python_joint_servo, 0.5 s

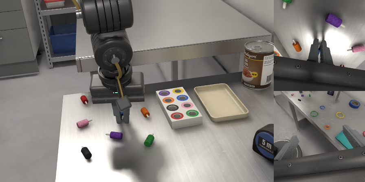R joints 82 44 -45 121 -65 22 -108, 454 -88 272, 2 86 -50, 94 15 31, 110. L joints -16 116 -11 130 -67 -1 -103, 260 566 15, -15 21 -97, -82 -57 0, 7. Torso joints 599. Camera 701 82 450, -55 68 -49, 80 60 -7
right.servo_j([1.433, 0.761, -0.791, 2.112, -1.129, 0.391, -1.877])
right.gripper.move(0.110)
left.servo_j([-0.282, 2.030, -0.200, 2.275, -1.169, -0.020, -1.796])
left.gripper.move(0.007)
torso.move(0.599)

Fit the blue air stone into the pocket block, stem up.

left.servo_j([-0.282, 2.029, -0.200, 2.274, -1.169, -0.020, -1.797])
left.gripper.move(0.004)
